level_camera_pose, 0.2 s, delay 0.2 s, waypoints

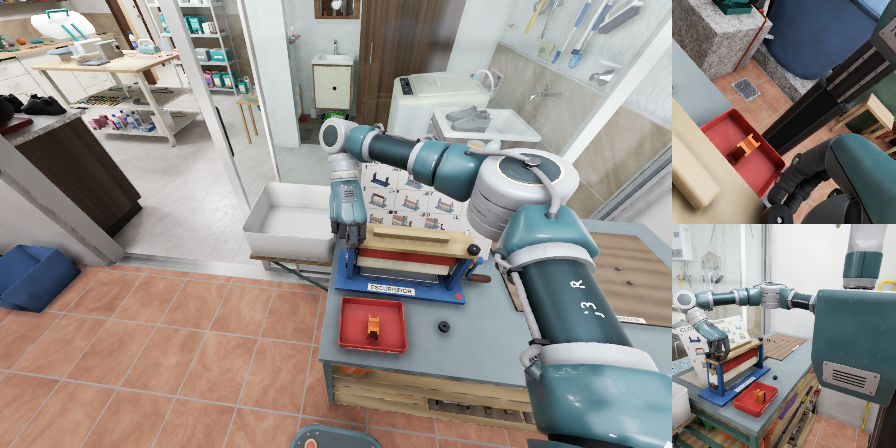R 40 422 367, -1 100 0, 14 0 -99, 22, tips 15 28 125, 24 64 126, 6 65 126, -10 40 66, -21 39 59. Base. Camera 622, 0 72 69, 100 0 0
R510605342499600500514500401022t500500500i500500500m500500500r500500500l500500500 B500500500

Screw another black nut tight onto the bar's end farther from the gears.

R510606342499600501502501400004t500511497i500495499m500495498r500499499l500500499
